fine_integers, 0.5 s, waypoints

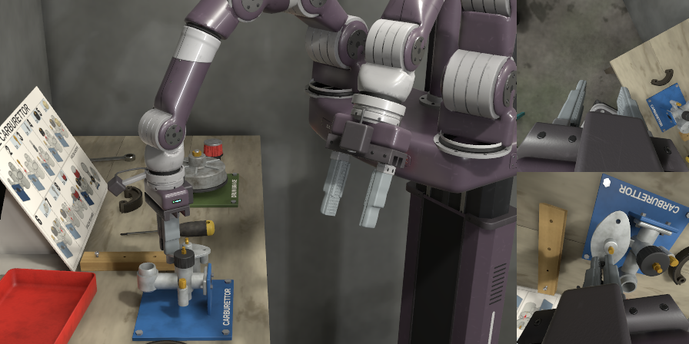R 497 -111 925, -1 0 -100, 7 100 0, 8. L 442 324 1153, 39 14 -91, 34 -94 0, 49. Base. Camera 1028 1010 1583, -50 -77 -39, -84 54 0
49659,-11109,92510,-1070,-31253,9,790,44226,32392,115305,-29601,-5119,-6473,4907,0,0,0

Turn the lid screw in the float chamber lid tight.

49617,-11068,92423,-7078,-30470,21,0,44241,32376,115307,-29605,-5123,-6478,4907,-4,7,2
